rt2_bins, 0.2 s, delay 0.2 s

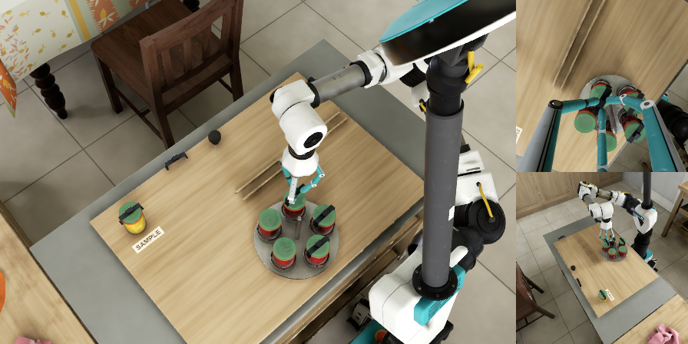R 467 3 151, 0 0 -100, -100 1 0, 16, tips 0 -13 200, 13 8 199, -13 8 199. Base. Camera 33 515 1461, 36 -32 -88, -67 -75 0

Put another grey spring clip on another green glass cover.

0 128 129 119 128 127 127 253 128 128 128 128 128 128 128 128 128 128 128 128
